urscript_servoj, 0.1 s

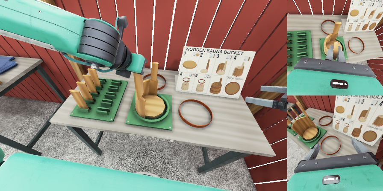R joints 122 101 -115 126 -74 43 -19, 495 -387 1064, 64 54 -54, 64 -77 -1, 110. L joints 139 38 -115 136 -105 57 88, 484 83 1136, 65 -25 -72, -31 -95 5, 13. Torso joints 598. Base. Camera 130 11 1389, 66 10 -74, 15 -99 0
servoj([2.1364, 1.7664, -2.0111, 2.2072, -1.2921, 0.7557, -0.3330]) # right
rq_move(0) # right
servoj([2.4212, 0.6714, -2.0131, 2.3757, -1.8241, 1.0011, 1.5414]) # left
rq_move(226) # left
set_torso([0.598])
set_base([0.000, 0.000, 0.0000])

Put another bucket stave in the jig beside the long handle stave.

servoj([2.1365, 1.7667, -2.0117, 2.2066, -1.2902, 0.7552, -0.3353]) # right
servoj([2.4167, 0.4833, -1.9846, 2.2983, -1.8108, 1.1083, 1.7897]) # left
rq_move(255) # left
set_base([0.000, 0.000, 0.0002])
